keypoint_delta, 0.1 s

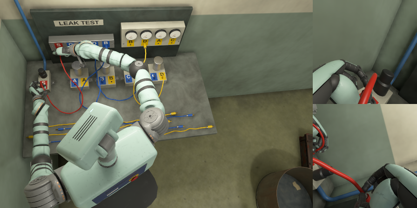R -370 1136 780, -42 84 35, -91 -40 -15, 0, tips 15 29 90, 16 45 92, 5 37 54. L -475 1262 665, 25 41 88, 96 0 -28, 0, tips 15 -28 90, 19 -43 92, 5 -37 54. Base. Camera 1340, 13 90 41, 99 -14 0

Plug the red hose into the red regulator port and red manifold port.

R500499500t501506497i501495497m500500499 L500500500t501493497i499506496m500500498 B500500500
